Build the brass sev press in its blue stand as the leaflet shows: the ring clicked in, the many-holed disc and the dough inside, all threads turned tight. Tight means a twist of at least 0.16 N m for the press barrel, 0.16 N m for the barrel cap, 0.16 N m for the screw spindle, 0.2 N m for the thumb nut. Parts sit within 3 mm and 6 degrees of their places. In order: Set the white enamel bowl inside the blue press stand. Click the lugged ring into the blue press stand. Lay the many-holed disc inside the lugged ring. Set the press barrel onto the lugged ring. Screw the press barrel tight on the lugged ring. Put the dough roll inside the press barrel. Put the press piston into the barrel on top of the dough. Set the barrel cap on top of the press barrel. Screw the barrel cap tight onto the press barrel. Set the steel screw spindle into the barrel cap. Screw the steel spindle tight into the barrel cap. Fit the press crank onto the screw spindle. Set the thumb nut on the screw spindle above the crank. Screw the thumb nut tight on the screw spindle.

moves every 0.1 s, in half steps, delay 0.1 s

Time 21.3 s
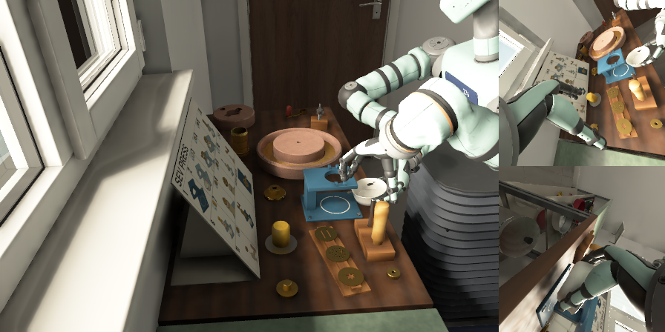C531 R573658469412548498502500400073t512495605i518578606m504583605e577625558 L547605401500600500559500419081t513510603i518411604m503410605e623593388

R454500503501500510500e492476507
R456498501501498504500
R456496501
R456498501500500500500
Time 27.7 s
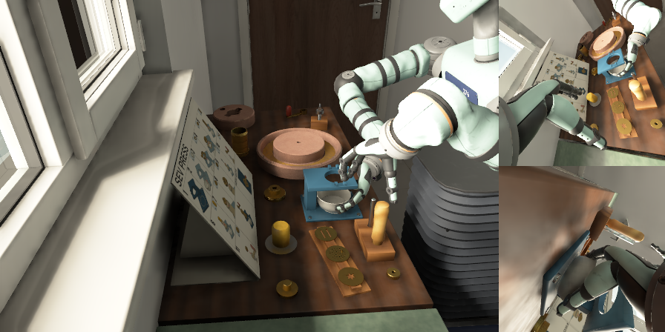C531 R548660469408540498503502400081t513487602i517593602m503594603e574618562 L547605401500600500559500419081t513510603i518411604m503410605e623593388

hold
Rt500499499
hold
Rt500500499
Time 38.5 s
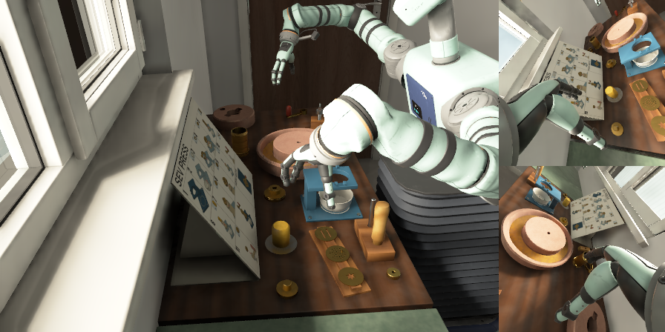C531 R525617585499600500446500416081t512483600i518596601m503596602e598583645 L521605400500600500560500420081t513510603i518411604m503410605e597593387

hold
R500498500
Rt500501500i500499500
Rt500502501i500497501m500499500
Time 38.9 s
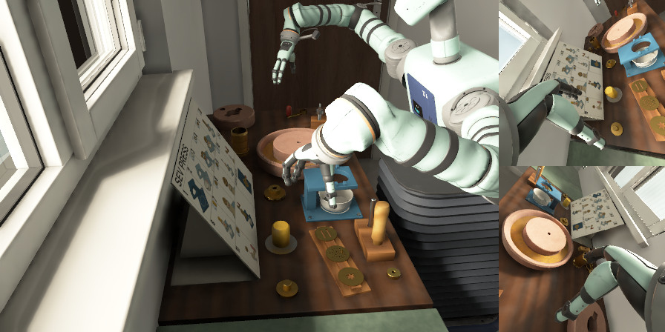C531 R525616585500600500446500416081t512483600i518596601m503596602e598583645 L521605400500600500560500420081t513510603i518411604m503410605e598593387

Rt500504503i500495503m500497502
Rt500505503i500495503m500495503
Rt501505503m500495503
Ri500497501
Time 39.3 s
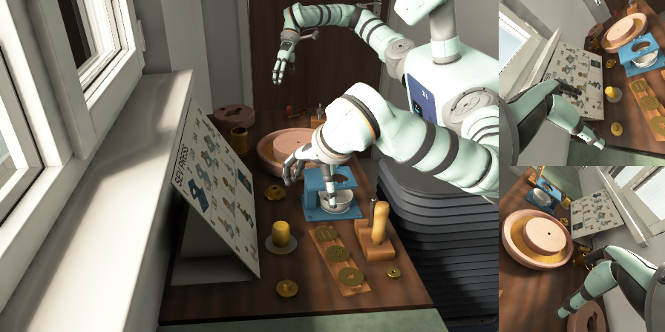C531 R525616585500600500446500416081t512487602i518591603m503593604e598583645 L521605400500600500560500420081t513510603i518411604m503410605e598593387

hold
Rm500499500
hold
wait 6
R486504491500504500500t499504501i500497501m500499500
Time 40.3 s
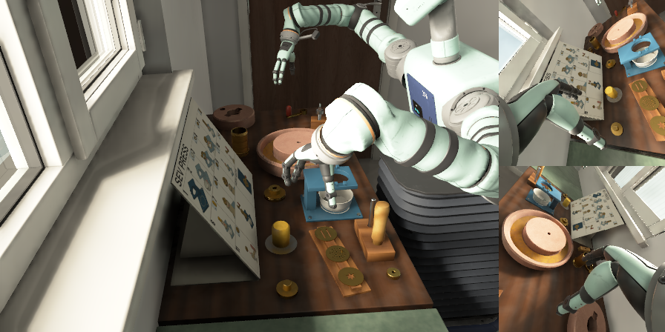C531 R525616585500600500446500416081t513489603i518589604m503590605e598583645 L521605400500600500560500420081t513510603i518411604m503410605e598593387

R466514479500508500500t499507501i500493501m500495500
R443524465500514500500i500494501
R425532454500520500500m500495500
R416534446501522502500m500497500
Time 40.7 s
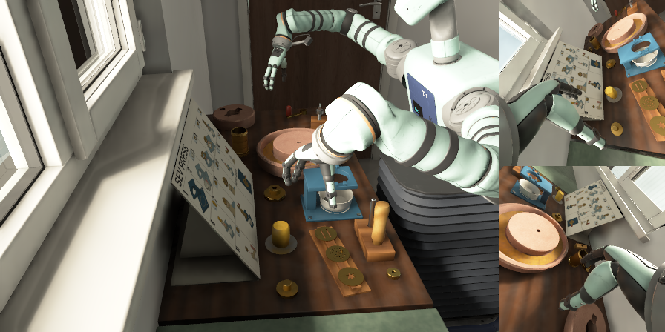C531 R516621579501600500439500420076t513496604i518583605m503585605e589586642 L521605400500600500560500420081t513510603i518411604m503410605e598593387

R415536444500522503500
R415534444500522503500
R415536444500522503500
R415536444500522503500
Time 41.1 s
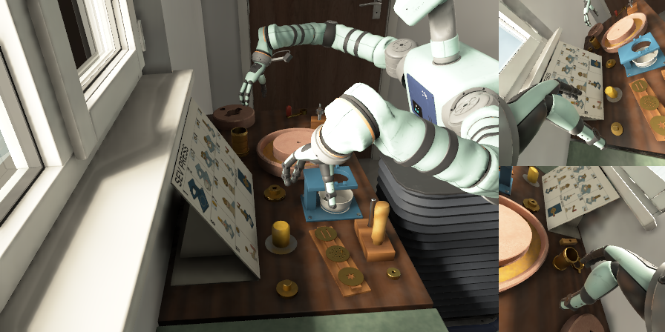C531 R496629568501600500427501431074t512496604i518583605m503583605e571594632 L521605400500600500560500420081t513510603i518411604m503410605e598593387

R413536446500524503500
R413536446500524503500e436520415
R414538447501522504500e443518407
R420540451501520504500
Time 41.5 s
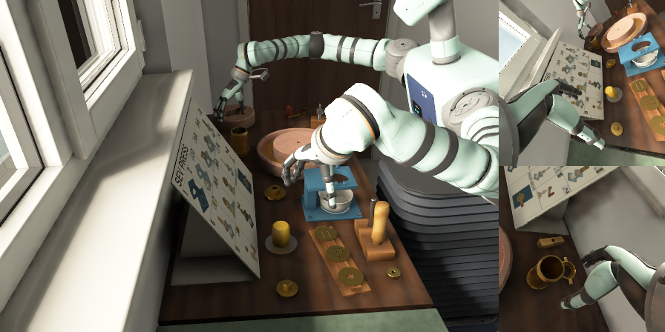C531 R477638556502600500417501444074t512496604i518583605m503583605e556599616 L521605400500600500560500420081t513510603i518411604m503410605e598593387

R434542457501518504500
R462542475501512504500
R488536492
R500522503
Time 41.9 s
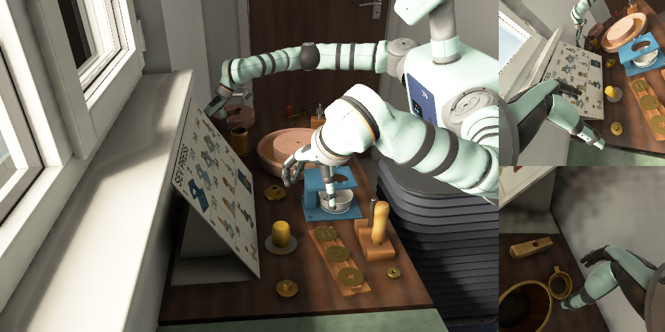C531 R465647548501600500412501453074t512496604i518583605m503583605e548603599 L521605399500600500560500420081t513510603i518411604m503410605e598593387

hold
hold
hold
hold
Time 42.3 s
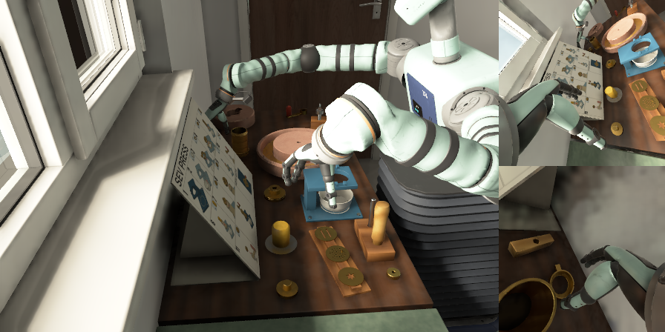C531 R464649548500600500411500454074t512496604i518583605m503583605e548605599 L521605400500600500560500420081t513510603i518411604m503410605e598593387

hold
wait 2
R503516503
R501536502
R501546502499500498500
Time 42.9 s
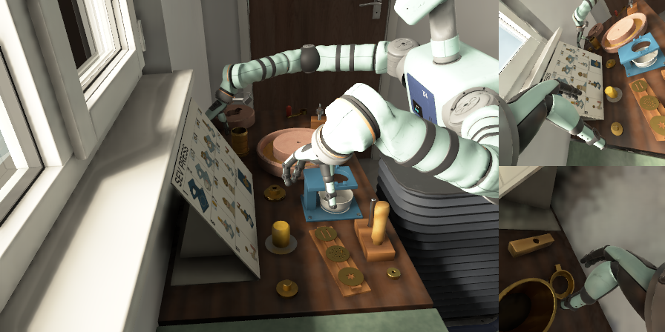C531 R464651548500600500411500454074t512496604i518583605m503583605e548606599 L521605400500600500560500420081t513510603i518411604m503410605e598593387

R501546502
R503538503
R504526502
R504512502
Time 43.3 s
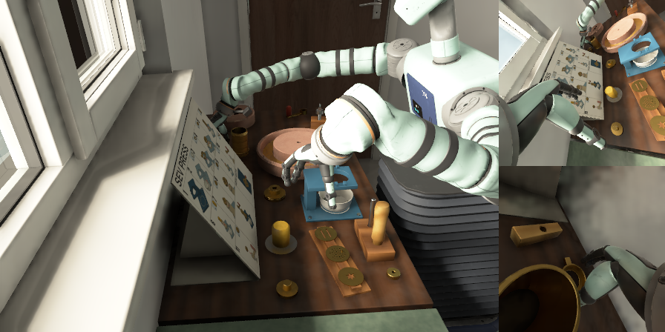C531 R464661548501600500411501454074t512496604i518583605m503583605e548611597 L521605400500600500560500420081t513510603i518411604m503410605e598593387

hold
hold
Rt500505500i500497500m500497500
Rt500511500i500491500m500492500
Rt500513500i500488500m500488500
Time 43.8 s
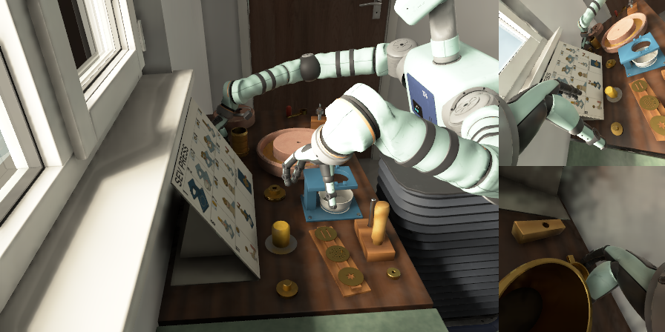C531 R464663548501600500411500454070t512499604i518581605m503581605e548612597 L521605400500600500560500420081t513510603i518411604m503410605e598593387

Rt500507500i500490500m500489500
Rt500502500i500501500m500495500
Rt501511500i500495500m500499500
Rt502528496i500485499m500495499
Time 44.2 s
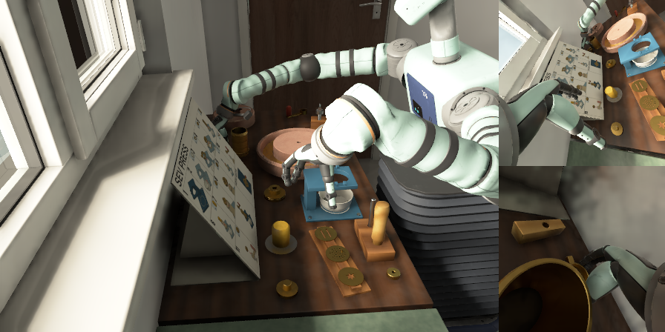C531 R464663548501600500411500454056t513505604i518574605m503573605e548612597 L521605400500600500560500420081t513510603i518411604m503410605e598593387

Rt503541489i499474496m500488498
Rt503542487i499472495m500485497
Rt503539489
Rt502535491i499475497m501486498
Rt502529494i499479498m501489499
Rt501523496i499484499m501492499
Rt501517498i499488499m501494499
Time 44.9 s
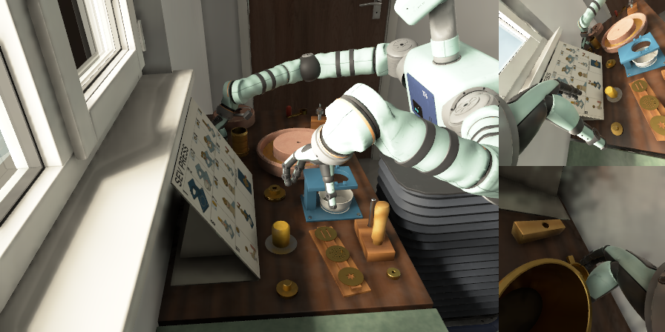C531 R464663548501600500411500454053t513508604i518573605m503574605e548612597 L521605400500600500560500420081t513510603i518411604m503410605e598593387

Rt500513499i500490500
Rt500512499i500491500m501495499
Rt500515499i500489500m500494500
Rt501523497i499485499m500492499
Rt503534492i499478497m500488498
Rt503539489i499474495m500486497
Ri499475496
R501494502t503535491i499477496m501487498
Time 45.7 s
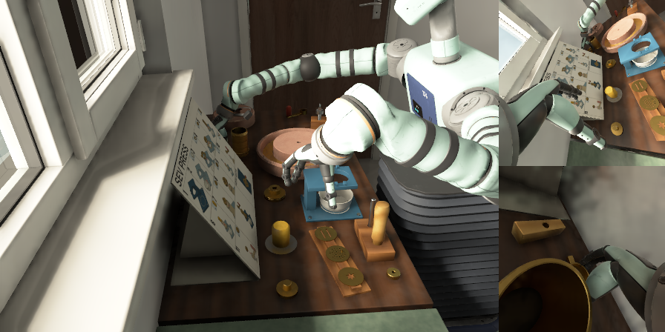C531 R464663548501600500411500454052t512508605i518572605m503574605e548612597 L521605400500600500560500420081t513510603i518411604m503410605e598593387

R503478503t503531493i499480497m501489498
R505456503t502526495i499483498m501491499
R509432508498498501500t501520497i499487499m500493499
R517416514498496501500t501516499i499490500m500495500
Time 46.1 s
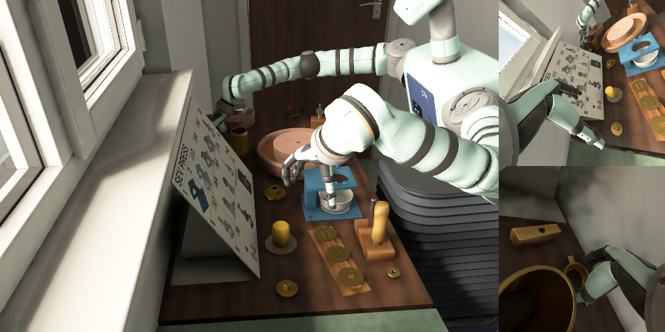C531 R464657548501600500412500453053t512508605i519573605m504574605e548610598 L521605400500600500560500420081t513510603i518411604m503410605e598593387

R536418532500488500500t501513499i499492500m500496500e514460546
R553430549500480500500e525466566
R564440558500476500500t502519497i499488499m501493499
R569444562499476498500t502528495i499481498m501490499
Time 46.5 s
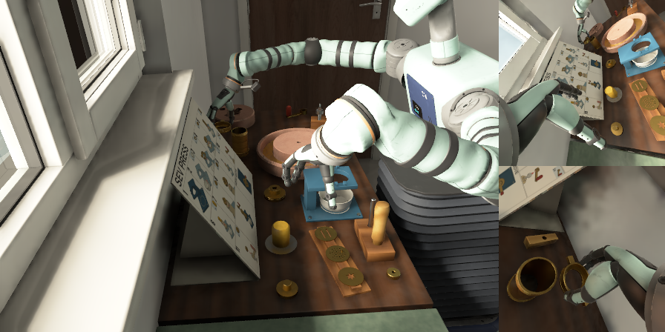C531 R473641556499600500417499444054t512507605i518573605m503574605e552602609 L521605400500600500560500420081t513510603i518411604m503410605e598593387

R572450559500476497500t503538490i499474496m501486498
R577452555500478497500
R583456550500482497500t503536490i499476496
R586460547499484498500t503533492i498478497m500488498
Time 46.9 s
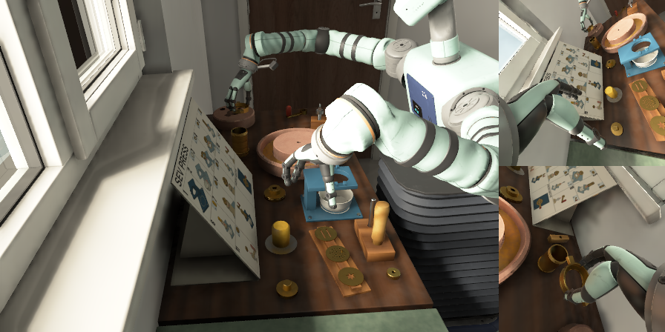C531 R489631568499600500427499431053t512508605i518572605m504574605e563597625 L521605400500600500560500420081t513510603i518411604m503410605e598593387

R589464544499484498500t502529494i498481498m500489499
R589466542500484497500t502524496i499484499m500491499
R591466540500484497500t502520497i499487499m501493499
R591466540500484497500t501516498i499489499m501494499
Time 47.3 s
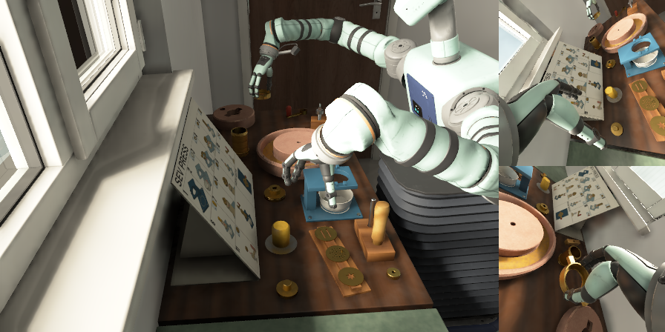C531 R508624577499600500436499424053t513508605i518573605m503574606e578592638 L521605400500600500560500420081t513510603i518411604m503410605e598593387

R587468539500486497500t501514498i499490499
R578470535500488497500t500517498i500489499
R561476527500490497500t501521497i500486499m500493499
R540484518499492498500t501525496i499484499m500492499
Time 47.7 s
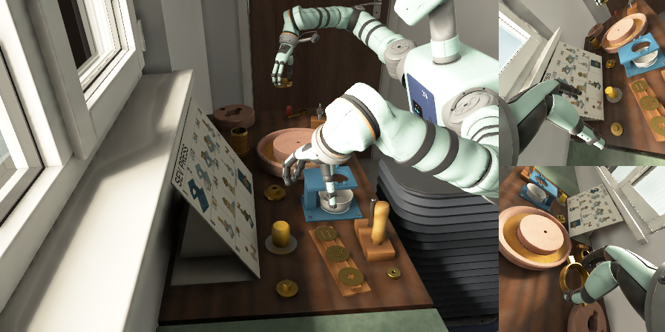C531 R525618584499600500443500418054t513507604i518573605m504574605e596584644 L521605400500600500560500420081t513510603i518411604m503410605e598593387

R519490510499496498500t501526496i499483499m500491499
hold
hold
hold
